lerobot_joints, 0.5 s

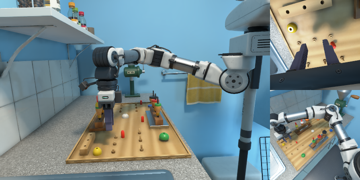R joints 20 107 -89 95 -74 89 -118, 699 258 80, 0 0 -100, 23 -97 0, 35. Torso joints 626. Base. Camera 494 776 299, 21 -96 -19, -98 -21 -3
{"j1.pos": 19.5, "j2.pos": 106.5, "j3.pos": -89.4, "j4.pos": 95.3, "j5.pos": -73.5, "j6.pos": 89.1, "j7.pos": -117.5, "grip.pos": 32, "t1.pos": 626.1, "forward.pos": 0.0, "left.pos": 0.0, "turn_left.pos": 0.0}

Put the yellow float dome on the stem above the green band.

{"j1.pos": 8.6, "j2.pos": 103.9, "j3.pos": -93.0, "j4.pos": 83.7, "j5.pos": -76.1, "j6.pos": 88.4, "j7.pos": -118.7, "grip.pos": 32, "t1.pos": 626.1, "forward.pos": -0.1, "left.pos": 0.0, "turn_left.pos": 0.0}
